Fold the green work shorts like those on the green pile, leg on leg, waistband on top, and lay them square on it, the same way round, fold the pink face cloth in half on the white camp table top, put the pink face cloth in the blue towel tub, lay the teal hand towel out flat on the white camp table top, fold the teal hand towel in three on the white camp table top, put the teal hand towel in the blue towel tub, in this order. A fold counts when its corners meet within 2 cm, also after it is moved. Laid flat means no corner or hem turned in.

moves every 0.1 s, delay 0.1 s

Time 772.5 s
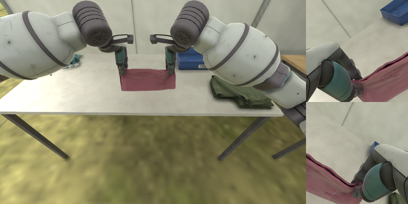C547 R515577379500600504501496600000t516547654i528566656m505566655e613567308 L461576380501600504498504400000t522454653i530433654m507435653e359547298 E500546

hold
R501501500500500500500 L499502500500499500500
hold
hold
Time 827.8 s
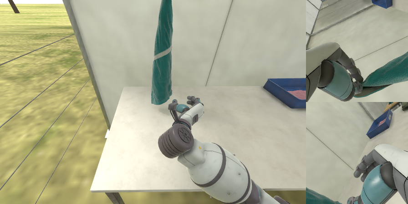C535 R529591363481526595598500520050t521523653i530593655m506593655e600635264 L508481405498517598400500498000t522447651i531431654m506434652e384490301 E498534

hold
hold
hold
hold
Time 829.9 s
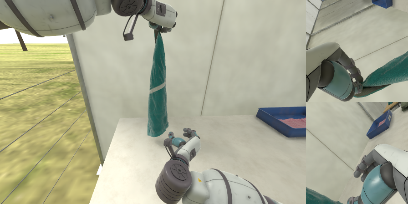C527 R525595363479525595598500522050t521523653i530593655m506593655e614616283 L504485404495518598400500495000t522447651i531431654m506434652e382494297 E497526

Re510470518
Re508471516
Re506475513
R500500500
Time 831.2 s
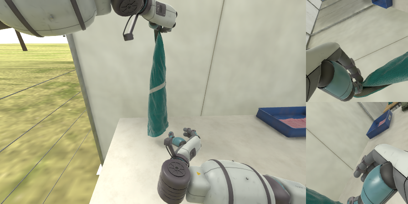C527 R526595363479526594598500522050t521523653i530593655m506593655e619599292 L504485404496517598400500495000t522447651i531431654m506434652e382493297 E497526

R506499500500495500500e515501486 L499498496500505500500
R508499500500493501500e519500481 L498497495500506500500
R508498500501492501500e521499479 L499496494500507500500
R509498500501491500500e523497477 L499497494500508500500
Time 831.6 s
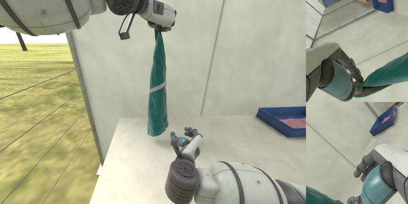C527 R528594363472526592596501529050t521523653i530593655m506593655e624599287 L504484402503517598400500503000t522447651i531431654m506434652e380493296 E497526

R510497500501491500500e525495476 L499497494500508500500
R510498501500490501500e525495473 L499497493500509501500
R510498501500490501500e525496471 L498496493500509500500
R511498501501489501500e525495468 L498495492500510500500
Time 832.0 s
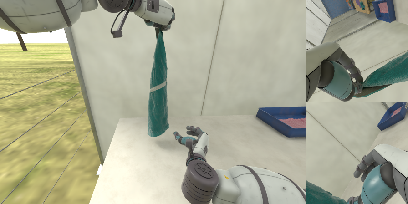C527 R531593363459525588591501542050t521523653i530593655m506593655e634598277 L504482400515517597401499515000t522447651i531431654m506434652e377492292 E497526

R512498501501488500500e526493465 L498496492500510500500
R513498501500488500500e526489466 L499495493500510500500
R513497501500488501500e525486467 L499496493500511500500
R513498502501487501500e524484466 L498496493500512500500
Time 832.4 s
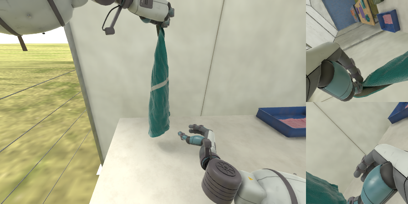C527 R535592363445524580582501557050t521523653i530593655m506593655e644595264 L504480396529517594404500529000t522447651i531431654m506434652e373497292 E497526

R513498502501487501500e523481467 L498496492500512500500
R513497502501487501500e522479469 L499495492500512500500
R514497502500487501500e520478471 L499495492500512500500
R515498502500486501500e518478472 L499496491500512500500
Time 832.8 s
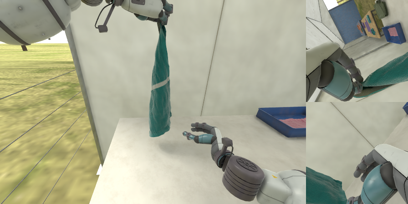C527 R540591364430523568570502571050t521523653i530593655m506593655e654588250 L504478392545517588411500546000t522447651i531431654m506434652e372509297 E497526

R514497502501486501500e516478474 L499496492500512500500
R514497502501486500500e513478478 L499495492500513500500
R514497503500486500500e512478481 L499494492500513500500
R514498503500486501500 L499496492500512500500
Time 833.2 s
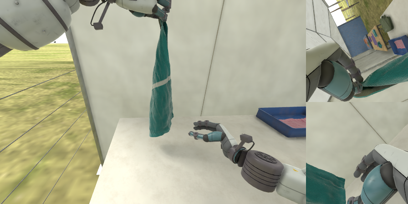C527 R545590364418522553554502584050t521523653i530593655m506593655e660579240 L503476388560517578421500561000t522447651i531431654m506434652e375518302 E497526

R514497503500486501500 L500495492500512500500
R514497503500486501500 L500496492500512500500
R514497503501486501500 L500496492500512500500
R513498503500488501500e502489498 L499496493500512500500e511503508
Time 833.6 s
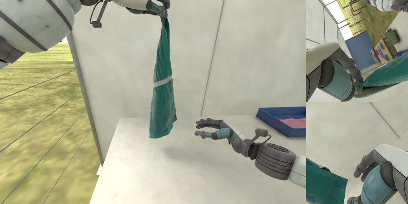C527 R550589364408521534535502593050t521523653i530593655m506593655e664569235 L504474384573517566433500574000t522447651i531431654m506434652e379524306 E497526

R511498503500489500500e503480503 L500496494500511500500
R509497503501490500500 L500497495500509500500
R509497502501491500500 L500497496500507501500e511506508
R509499502500492501500 L500497496500506501500e512506509
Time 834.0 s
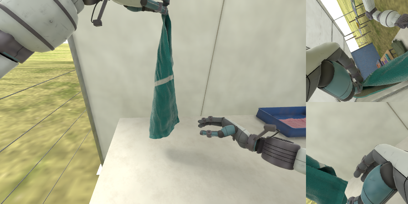C527 R554588365404520520521501598050t521523653i530593655m506593655e665562236 L504472380582517554445500584000t522447651i531431654m506434652e383525309 E497526

R508499502500493500500 L501498496500506500500e512508508
R508500501500492500500 L501498495500507500500e514509509
R509497502500489500500 L500495494500509500500e521510512
R510499502500488500500 L499496494500510500500
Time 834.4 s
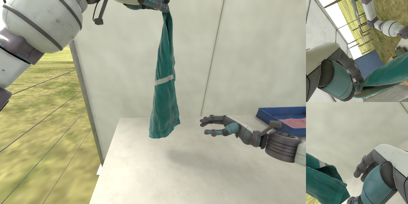C527 R557587365402519508509501600050t521523653i530593655m506593655e665556238 L504471378587517546454499589000t522447651i531431654m506434652e389528313 E497526

R510497504500488501500 L501494494500511500500e521504509
R510499502500489501500 L501496494500510500500e522504510
R509498502500490500500 L500496494500510500500e521501509
R508498502500490500500 L500496494500509500500e518500507
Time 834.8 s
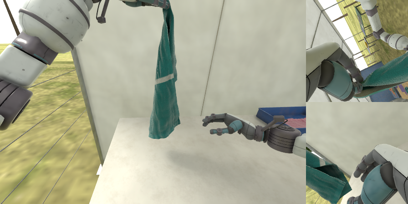C527 R561586365402518492492501600050t521523653i530593655m506593655e664557242 L504469375593517532468499595000t522447651i531431654m506434652e398531317 E497526

R507497502500490501500 L500496494500509500500e519499507
R507498502500491501500 L500497495500508500500e519500507
R507497503501492500500 L501496495500507500500e519499507
R506499502501493500500 L501497496500506500500
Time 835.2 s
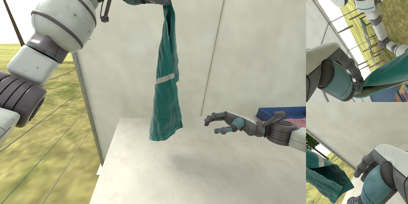C527 R564585365404517478478501598050t521523653i530593655m506593655e663558247 L504468372597517520480499598000t522447651i531431654m506434652e406531320 E497526

R505499501500493500500 L501498496500506500500
R503499500500495500500 L500498497500505500500
L500499499
hold
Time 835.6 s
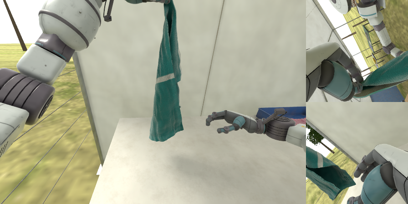C527 R566585365406517470470500595050t521523653i530593655m506593655e661560250 L504467370598517512488499599000t522447651i531431654m506434652e411530322 E497526

hold
hold
hold
hold
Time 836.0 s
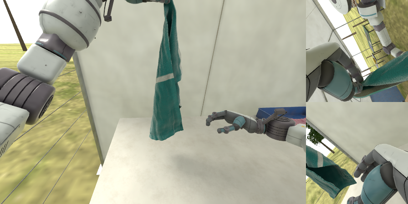C527 R566585365406518470470500595050t521523653i530593655m506593655e661560251 L504467370598517512488499599000t522447651i531431654m506434652e411530322 E497526

hold
hold
hold
hold
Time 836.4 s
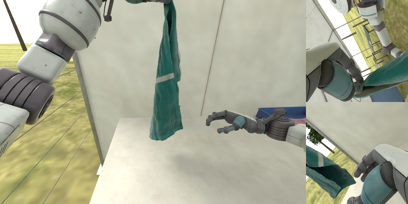C527 R566585365406518470470500595050t521523653i530593655m506593655e661560251 L504467370598517512488499599000t522447651i531431654m506434652e411530322 E497526

hold
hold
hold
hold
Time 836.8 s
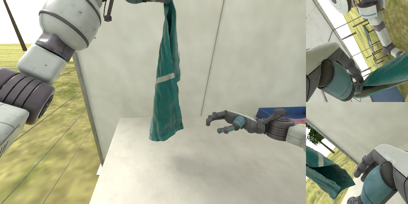C527 R566585365406518470470500595050t521523653i530593655m506593655e661560251 L504467370598517512488499599000t522447651i531431654m506434652e411530322 E497526

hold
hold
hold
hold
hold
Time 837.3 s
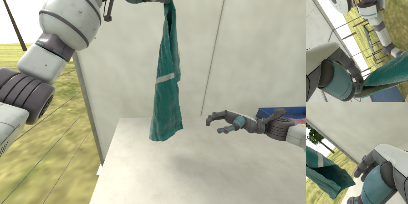C527 R566585365406518470470500595050t521523653i530593655m506593655e661560251 L504467370598517512488499599000t522447651i531431654m506434652e411530322 E497526

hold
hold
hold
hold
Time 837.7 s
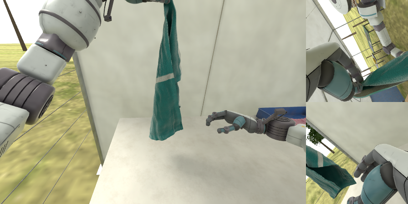C527 R566585365406518470470500595050t521523653i530593655m506593655e661560251 L504467370598517512488499599000t522447651i531431654m506434652e411530322 E497526

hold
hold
R494498501500501500500
R488495501500502499500t500502500i500498500m500498500
R483494500500503499500t500503500
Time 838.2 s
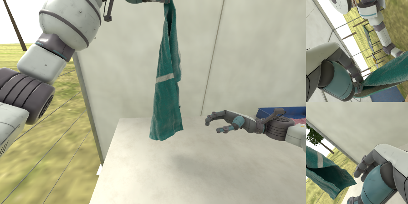C527 R565584366406518471471500596050t521523653i530593655m506593655e661560251 L504467370598517512488499599000t522447651i531431654m506434652e411530322 E497526

R481494500500503499500t500501500
R479494500501504498500t500501500i500499500
R477495500501504498500t500506499i500496499m500497499
R475496500501504498500t500502500i500497500m500497500e500491504
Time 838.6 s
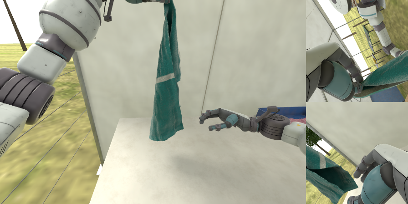C527 R555582366405520477476500597045t521525653i530590655m506591655e661559251 L504467370598517512488499599000t522447651i531431654m506434652e411530322 E497526

R474497500500504498500t500503500i500497500e499488507
R473496499500505498500t501509499i500493499m500496499e499485507
R473498498501505498500t500501500i500499500m500498500e498487508
R474499498501504498500i500499500e497491509
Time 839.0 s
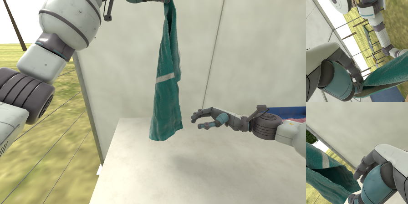C527 R545580366404523482482500598034t522532652i530585654m506587654e661554253 L504467370598517512488499599000t522447651i531431654m506434652e411530322 E497526

R474501498t500502500i500498500m500498500e496494511
R475503497500501499500t500498500i500501500m499500500e496496511
R476504498500502499500t500504500i500498500m500498500e496495511
R478503498t500499500i500501500m500499500e495494512
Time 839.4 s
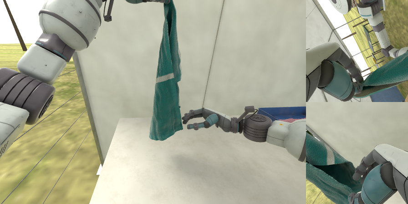C527 R534581365404525485485500599034t522531653i530585654m505586654e659552258 L504467370598517512488499599000t522447651i531431654m506434652e411530322 E497526

R479503497t500502500i500499500e495494512
R483504497500501499500t500506499i500496499m500498499e496494510
R486505498t500509498i500494499m500497499e496495509
R492503499t500498501i500501501m500500501
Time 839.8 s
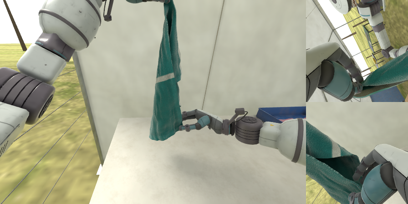C527 R526583364404526487487500599028t522535652i530583654m506584654e657549263 L504467370598517512488499599000t522447651i531431654m506434652e411530322 E497526

Rm500501501
Ri500504501
Rm500501500
hold
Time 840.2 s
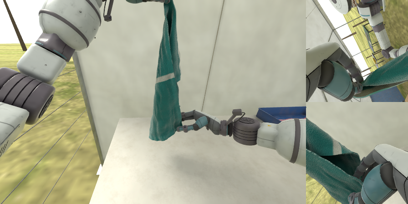C527 R524583364404526487487500599032t522532653i530584655m506584655e657549264 L504467370598517512488499599000t522447651i531431654m506434652e411530322 E497526

hold
hold
hold
hold
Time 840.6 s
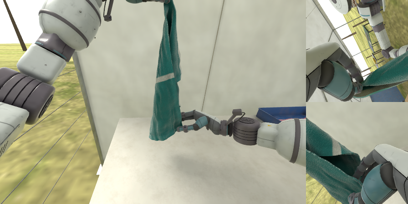C527 R525583364404526487487500599033t522531653i530584655m506585655e657549264 L504467370598517512488499599000t522447651i531431654m506434652e411530322 E497526

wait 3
Rt500502500i500499500m500499500
Rt500503500
Rt500502500
R499500500t500503500i500497500m500496500
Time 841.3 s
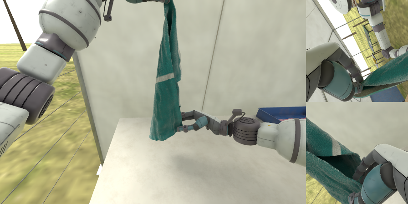C527 R525583364404526487487500599031t522533653i530584655m506584655e657549264 L504467370598517512488499599000t522447651i531431654m506434652e411530322 E497526

Rt500505499i500497499m500498499e500496501
Rt500501500i500499500m500499500
Rt500501500i500499500m500499500
R500500499t500506498i500496499m500497499
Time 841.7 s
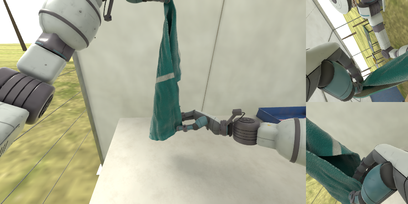C527 R524583364404526487487500599025t522536653i530581654m506582654e657547264 L504467370598517512488499599000t522447651i531431654m506434652e411530322 E497526

Rt500501500i500499500m500498500
R499500500t500504500i500497500m500496500e499497502
R499500500t499501501i500498501m500496501e499496502
Rt500503500i500497500m500495500e500498500
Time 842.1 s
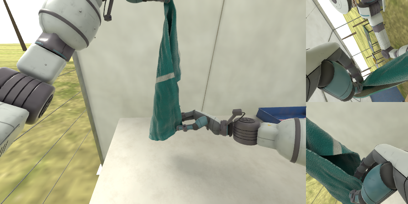C527 R524583364404526487487500599019t522539653i530579654m506579654e656546265 L504467370598517512488499599000t522447651i531431654m506434652e411530322 E497526

R499500500t500504500i500496500m500495500
R499500500500501500500i500495500m500496500e499497502
hold
Rt500503499i500498499m500498499
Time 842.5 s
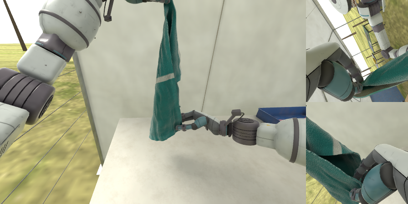C527 R524584364404526488487500599011t522543653i530575654m506573655e656546265 L504467370598517512488499599000t522447651i531431654m506434652e411530322 E497526

Rt499499500i500499500m500499500
Rt499502500i500497500m500498500
R500500499t500503500i500498500m500499500
Rt500499500i499500500
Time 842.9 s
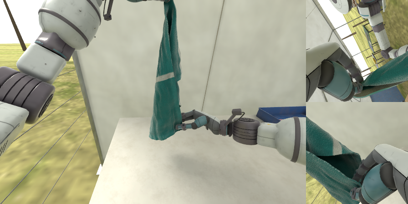C527 R524583364404526488488500599008t521544653i530572654m506572654e656545265 L504466370598517512488499599000t522447651i531431654m506434652e411530322 E497526

Rt500501500i500499500m500499500
Rt500505498i500496499m500498499
Rt501514496i500490497m500495498
Rt502522492i499486495m501493497e500497500
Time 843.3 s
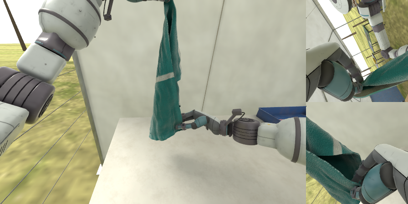C527 R524583364404526488488500599001t522547652i530569654m506569654e656545265 L504466370598517512488499599000t522447651i531431654m506434652e411530322 E497526

Ri499487494
Rt503521492i500486495m500494498
hold
hold
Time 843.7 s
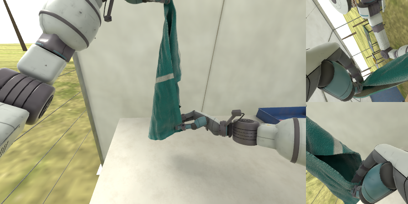C527 R524584364404526488488500599000t522548652i530569654m506568653e656545265 L504467370598517512488499599000t522447651i531431654m506434652e411530322 E497526

Rt502522491i499485494m501494497
hold
hold
hold
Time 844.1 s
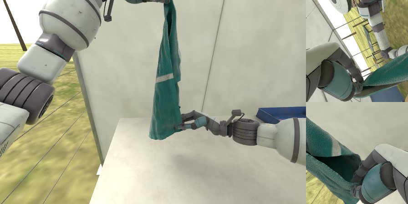C527 R524584364404526488488500599000t522548652i530568654m506567653e656545265 L504467370598517512488499599000t522447651i531431654m506434652e411530322 E497526

hold
hold
hold
hold
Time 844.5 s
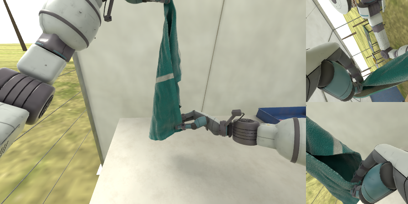C527 R524584364404526488488500599000t522548652i530568654m506567653e656545265 L504467370598517512488499599000t522447651i531431654m506434652e411530322 E497526

hold
hold
hold
hold
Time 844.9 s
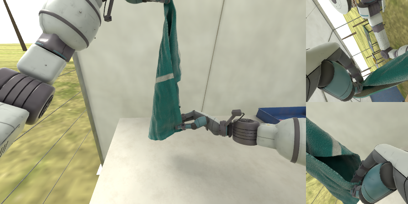C527 R524584364404526488488500599000t522548652i530568654m506567653e656545265 L504467370598517512488499599000t522447651i531431654m506434652e411530322 E497526

hold
B501499497
B502497490
B504493478
B506489466
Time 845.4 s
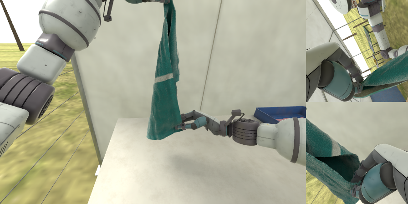C527 R524584364404526488488500599000t522548652i530568654m506567653e656545266 L504467370598516512487499599000t522447651i531431654m506434652e411530321 E497526

B508485455
B509482446
B510479438
Rt502522492 B511477431
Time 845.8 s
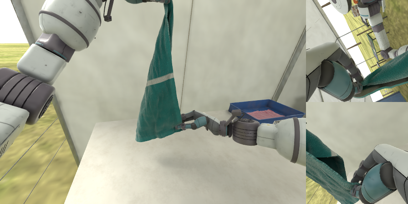C527 R524584364404526488488500599000t522548652i530568654m506567653e654545268 L504467370598517512488500599000t522447651i531431654m506434652e407530319 E497526

B512475426
B513474422
B513473421
B513473420
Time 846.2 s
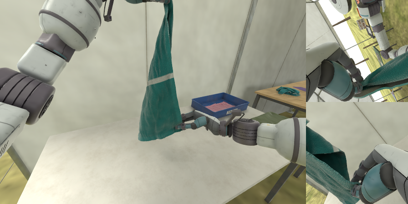C527 R524584364404526488488500599000t522549652i530569654m506567653e653545269 L504467370598517512488500599000t522447651i531431654m506434652e406530318 E497526

Rm500493497 B513474422
L500499498500499500500 B512475426
B511477431
B510479438
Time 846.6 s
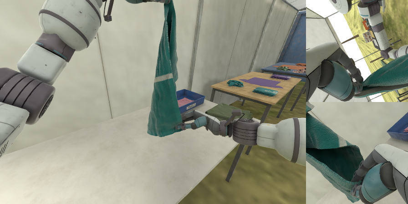C527 R524584364404526488488500599000t522549652i530569654m506568654e656545265 L504467370598517513487500599000t522447651i531431654m506434652e411530321 E497526

B509482446
B508485455
L497499499 B506489466
B504493477
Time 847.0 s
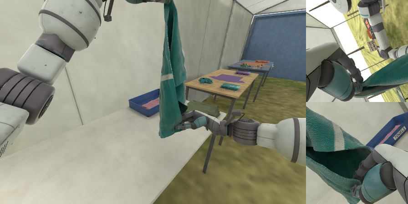C527 R524584364404526488488500599000t522549652i530569654m506568654e654545266 L504467370598517513487500599000t522447651i531431654m506434652e408530320 E497526

B502497489
hold
hold
hold
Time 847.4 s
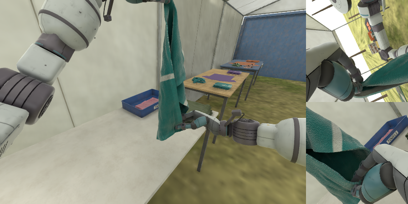C527 R524584364404526488488500599000t522549652i530569654m506568654e656545265 L504467370598517513487500599000t522447651i531431654m506434652e411530322 E497526

hold
hold
L501500500
hold
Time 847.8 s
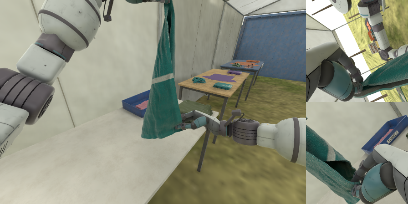C527 R524584364404526488488500599000t522549652i530569654m506568654e656545265 L504467370598517513487500599000t522447651i531431654m506434652e411530322 E497526

E507504
E530517
E561536
E588553
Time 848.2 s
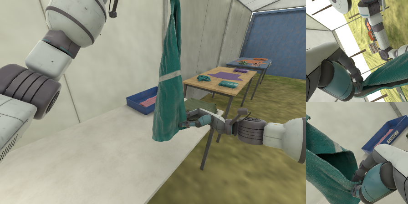C530 R537582361403526498498500600000t522549652i530569654m506568654e659544249 L518466369599517503497500600000t522447651i531431654m506434652e421529330 E503529

E598559
E585551
E555533
hold
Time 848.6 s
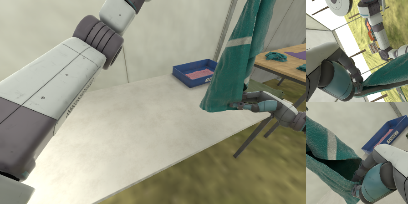C542 R580578341408526530531500595000t522549652i530569654m506568654e657539194 L565461355594517470531500595000t522447651i531431654m506434652e460525351 E522541

hold
hold
hold
hold
